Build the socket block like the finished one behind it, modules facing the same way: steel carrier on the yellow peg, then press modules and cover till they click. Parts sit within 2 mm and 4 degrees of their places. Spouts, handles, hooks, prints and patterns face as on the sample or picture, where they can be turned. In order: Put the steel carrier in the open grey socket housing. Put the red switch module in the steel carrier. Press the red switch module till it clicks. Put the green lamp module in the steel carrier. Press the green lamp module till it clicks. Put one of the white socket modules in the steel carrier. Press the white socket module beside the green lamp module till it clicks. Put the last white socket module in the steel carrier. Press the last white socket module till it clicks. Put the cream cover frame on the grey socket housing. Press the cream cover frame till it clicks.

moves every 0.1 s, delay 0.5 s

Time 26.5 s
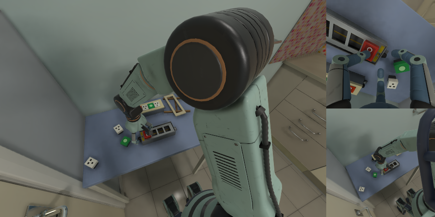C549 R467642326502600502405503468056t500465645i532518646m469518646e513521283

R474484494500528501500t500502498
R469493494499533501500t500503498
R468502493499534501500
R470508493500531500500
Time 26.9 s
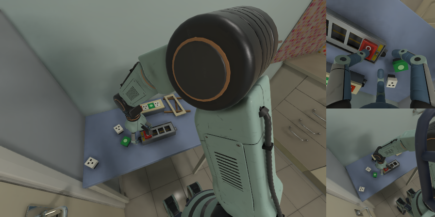C549 R467640325501600501404501471062t500460649i533519646m467519646e515519281

R480513495500519500500
R489516498500507501500
R496511499
hold
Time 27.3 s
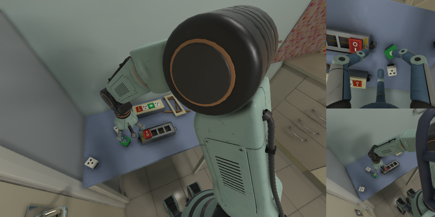C549 R456634323500600500400500507061t500461647i533519646m467519646e512520280

R501500500500500500500
hold
hold
hold
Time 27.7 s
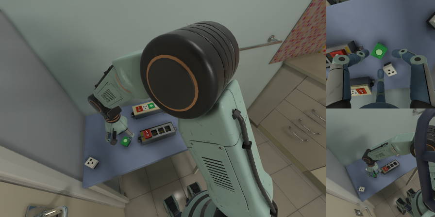C549 R447640321500600500407500536061t500461647i533519646m467519646e505525283

R500507501
R500515501
R500517501
R501515500t500506500i495497500m504497500
R501508500t500512500i490494500m510494500
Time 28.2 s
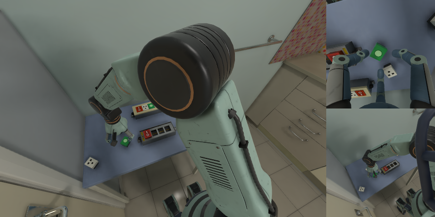C549 R447640321500600500407500536061t500461647i533519646m467519646e505525283

R500503499t500512500
Rt500501500i497498500m503498500
Rt500502498i497498498m502498498
R500501500t500505497i492495496m507496497
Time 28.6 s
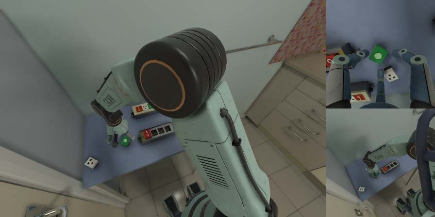C549 R447645321500600500407500536061t500461647i533519646m467519646e503527284

R500499500t500509497i490494496m509495497
R501489500
R503478501500499500500t500508498i494494498m506497498
R513468504500494500500t500507498i494494498m505497498
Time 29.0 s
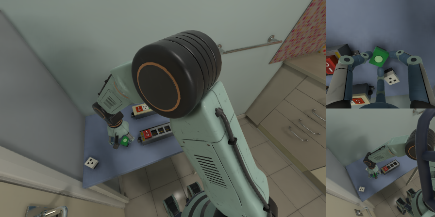C549 R447647321499600500407499536046t500470647i527516647m473516647e502528285

R526464508500487500500i493493498m504498499
R541471512500479500500t500506499i492492497
R552482516500474500500i491491496m502499500
R556492517500471500500t500506499
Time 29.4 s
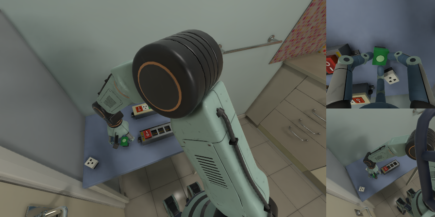C549 R447644321500600500407500536034t500474645i522514645m481511644e504526283

R557499517500471499500
R555503516500474499500
R547506514500480499500
R533509510500488499500
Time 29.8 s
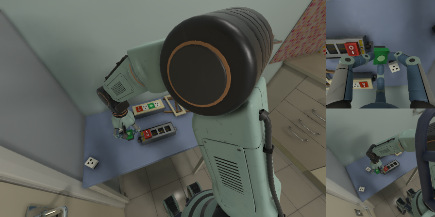C549 R458632324499600500402499518030t500476645i522515646m485509642e514519280

R518511505
R508508503
hold
hold
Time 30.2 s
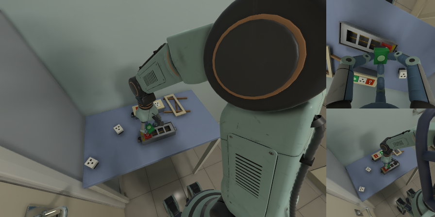C549 R482630331499600500403499477029t500476646i522515646m486508642e525515277

hold
hold
R501501500501503502500i491490495m501499500
R502502501501507504500
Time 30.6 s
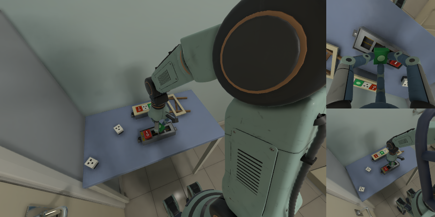C549 R492634334499600500406499467029t500476646i522515646m486508642e527515278

R503501501500509505500
R503501501500509505500
R502502501500509505500
R502502501500509505500
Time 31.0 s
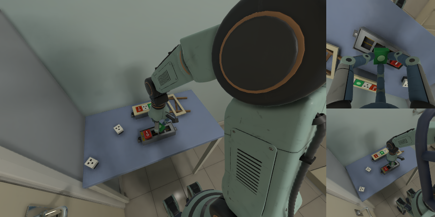C549 R492634334499600500406499467029t500476646i522515646m486508642e527515278

R502501501500509505500
R503501501500510505500
R503501501500510506500
R502501501499509506500
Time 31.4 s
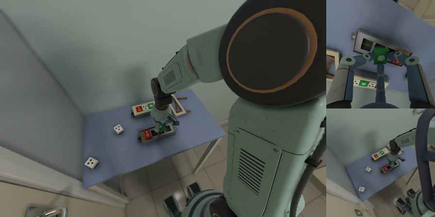C549 R493635334492600501402492480028t500476646i522515646m487508642e529514277

R503502501499508505500
R502502501499508504500
R502501501
R501500500500501501500
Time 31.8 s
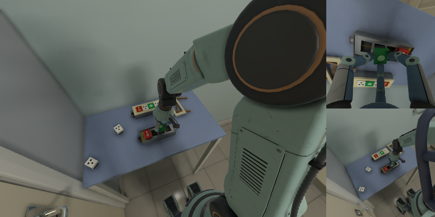C549 R494636335483599503401483496028t500476646i522515646m487508642e531513276

R500500500
hold
hold
hold
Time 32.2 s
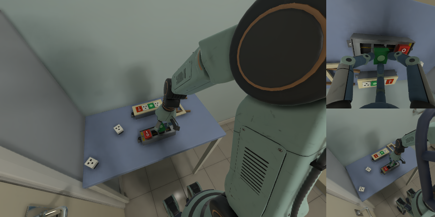C549 R495636335478597504403478506028t500476646i522515646m487508642e531513276

R500504500500500501500i491489495
R500508499
R500510499
R499510500
R499509500
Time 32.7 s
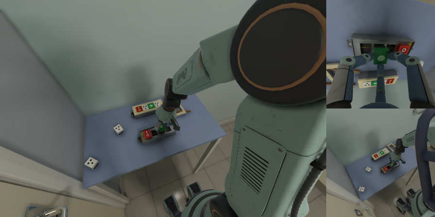C549 R495636335477597504403477506028t500476646i522515646m487508642e531513276

R500509500t500504499i493492497
Rt500501500i497497499
Rt500499500i501501500m499501500
Rt500497500i503502500m497502500
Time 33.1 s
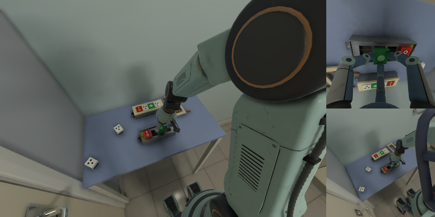C549 R495640335477597504403476506028t500476646i522514646m487508642e531515279

Rt500495500i505503500m495503501
Rt500488500i511505500m485509503
Ri508503500m485509503
Rm487508503
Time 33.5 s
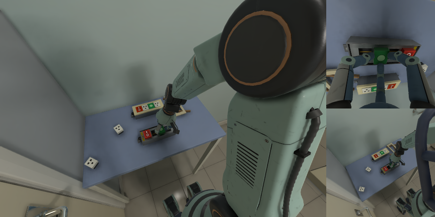C549 R495642335477597504403476506029t500475646i523515646m487508642e530515281

Rt500497500m492504501
Rm496502501
Ri501500500
hold
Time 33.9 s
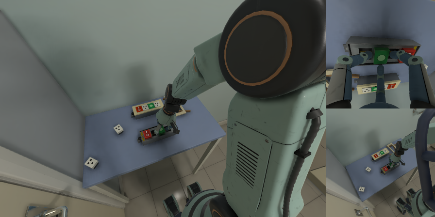C549 R495642335477597504403476506051t500465646i531519646m475515645e530515281

Rm499501500
hold
hold
R500496500500495497500
R499492500501490495500
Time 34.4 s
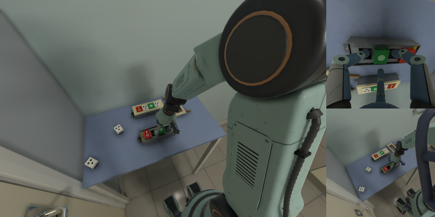C549 R495642335477597504403476506060t500462646i533519646m467519646e530515281

R496492499501487493500
R493495498501486492500
R491498497501485491500
R490500496501485491500
R489500496500487492500
R489500496500489493500
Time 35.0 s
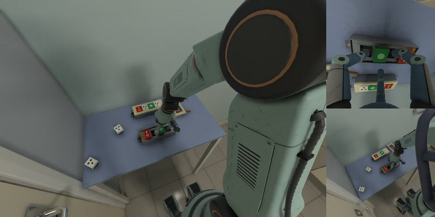C549 R495640335481598503402481496061t500462646i533519646m467519646e530515280

R487502495500493495500
R485504494
R490508496
R496511498
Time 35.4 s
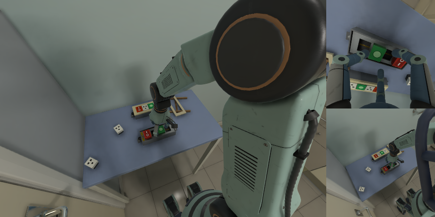C549 R491639334494600501403494475061t500462646i533519646m467519646e527516280

R500512499
R500514500
R499514499t500499502
hold
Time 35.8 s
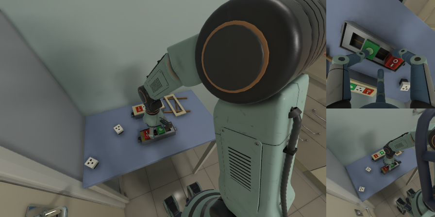C549 R485641332500600501406500467061t500462646i533519646m467519646e522517282

R499512499t500498503
Rt500498503
R499510499t500498504
R497501499t500497504
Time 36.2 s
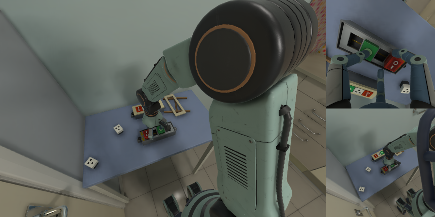C549 R485643332502600502406502467060t500463644i533519646m467519646e521518283

R492491500498499504500
R477482502498496504500t500498502
R460477504499492502500t500501499
R447484506499488501500
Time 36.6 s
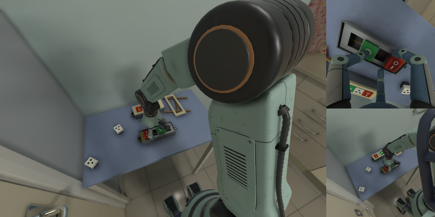C549 R485642332503600503406504467060t500463645i533519646m467519646e521518283

R441493507499486501500t500501498
R439499507500485501500
R439502506500484501500t500500499
R444506505500486501500
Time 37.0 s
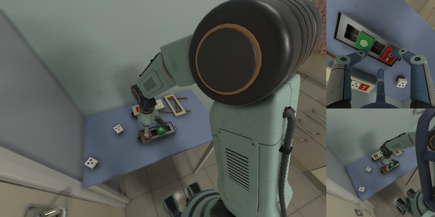C549 R478637332500600501407500463062t500460649i533519646m467519646e521518281

R451510505500489501500
R467514504500494500500
R484515502
R494510500
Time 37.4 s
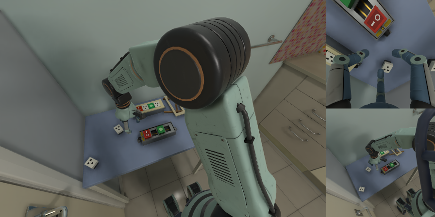C549 R453634335500600500417500444061t500461647i533519646m467520646e510524286

R499504500
R501500500500500501500
hold
R500500500
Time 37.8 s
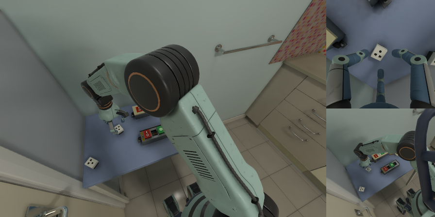C549 R435639337501600499425500433061t500461646i533519646m467520646e495536291

hold
hold
hold
R500507500501500500500
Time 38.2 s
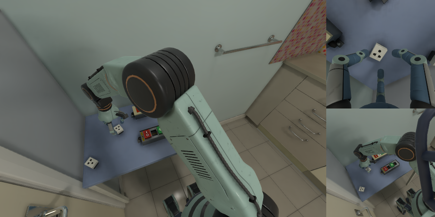C549 R434640337500600500425499433061t500461646i533519646m467520646e495536292

R500515500
R500518500
R500515500
R500508500
R500503500
hold
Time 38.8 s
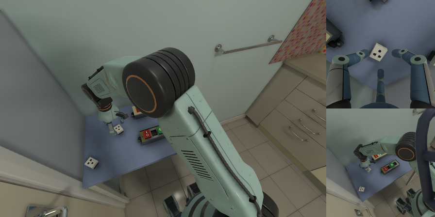C549 R434641337499600500425500433061t500461646i533519646m467520646e495537292

Rt500506500i495497500m505497500
Rt500512500i490494500m510494500
Rt500512500i490494500m510494500
Rt500501500i498499500m501499500
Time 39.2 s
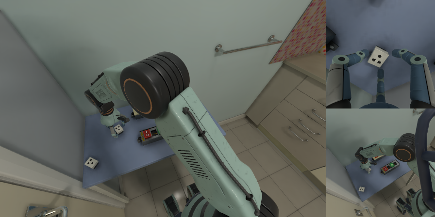C549 R434647337500600500425500433061t500461646i533519646m467520646e493539293

Rt500503498i495497498m505497498
Rt500506497i491495496m509495496
Rt500509497i489494496m511494496
Rt500508498
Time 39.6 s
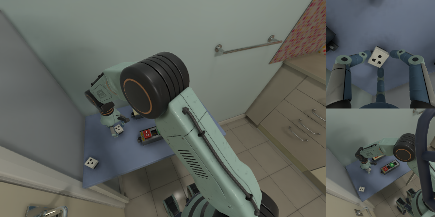C549 R434648337500600500425500433047t500469647i528516647m472516647e493539293

Ri491495497m509494497
hold
Ri491494497
R500498500
R500491500
R502482500
R510472499500501500500
R520466498500504500500
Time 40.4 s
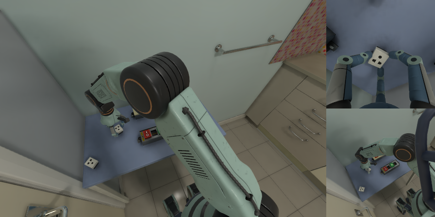C549 R434648337500600500425500433045t500470646i526515646m474515646e493539293

R534470496500508500500
R545479495500512500500
R552489494499514500500
R554496493499514499500
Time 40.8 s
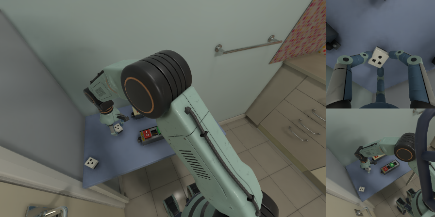C549 R434644337499600500425500433045t500470646i526515646m474515646e495537292

R554499494500514499500
R552501494500513499500
R548503494499510499500
R541505495499508499500
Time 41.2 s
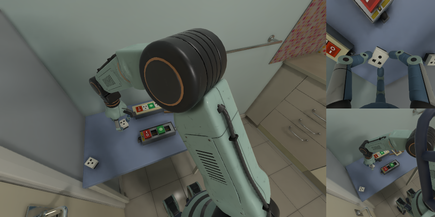C549 R448632336499600501418500442045t500470646i526515646m474515646e506526287

R527509497
R514510499
R505507500
hold
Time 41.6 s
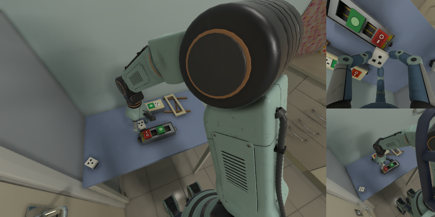C549 R474631332499600501408499462045t500470646i526515646m474515646e522517279

hold
hold
hold
R499506499
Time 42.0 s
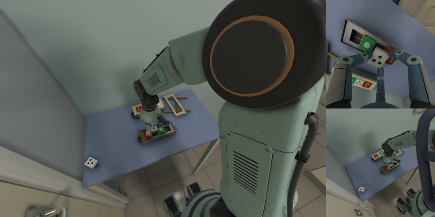C549 R483634331499600500406499467045t500470646i526515646m474515646e524516278

R499513498501500499500
R499515499
R499513500t500506498i494495498m507496498
R500508500t500502499i498498499m502499499
Rt500499500i501501500m499501500
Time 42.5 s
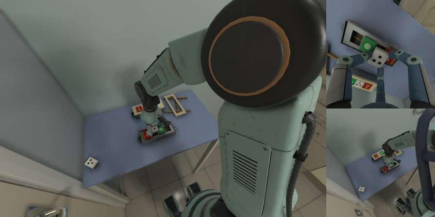C549 R484635331500600500406500467045t500470646i526515646m474515646e524516279

Rt500497500i503502500m497502500
Rt500496500i504502500m496502500
hold
Rt500497500i502502500
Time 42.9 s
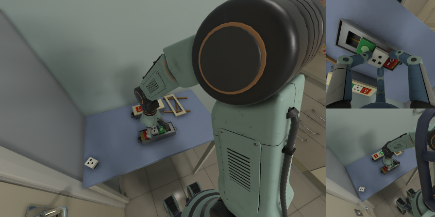C549 R484640331501600501406501467045t500470646i526515646m474515646e522517281

Ri501501500
R499500499i501501500
R494497498m499500500
R488495496
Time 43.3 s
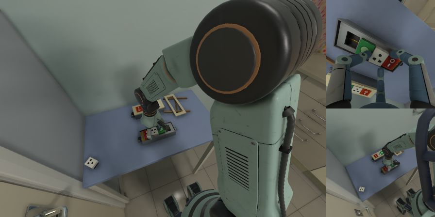C549 R484641331501600501406501467052t500466646i530517646m470517646e521518282

R484498495
R483503495500499501500
R489508496
R496511498
R500511500
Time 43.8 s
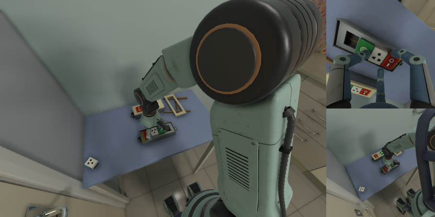C549 R483641330501600501406501467056t500464646i531518646m469518646e521518281

R500514500
R499514499t500499502
R499513499t500498503
Rt500497503
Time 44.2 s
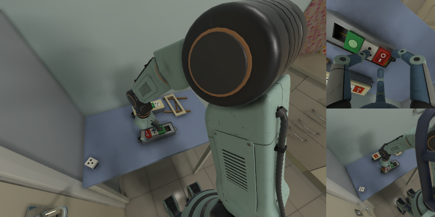C549 R476641328500600501406500466057t500464646i532518646m468518646e519519282

hold
R499511499t500500503i498499500m502499500
R498503499t500500501i496498499m504498499
R495493497498501503500t500504500i491495498m508496498
